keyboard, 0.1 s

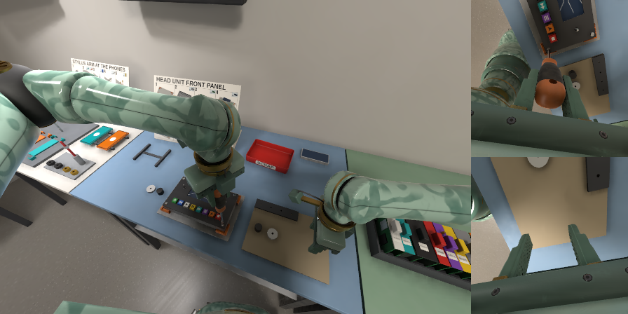R 209 472 156, 0 100 -1, 35 1 94, 52. L -39 359 212, 0 100 0, 80 0 60, 31. Base. Camera 568, 0 72 69, 100 0 0

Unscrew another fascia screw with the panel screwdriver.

L> q13 x31
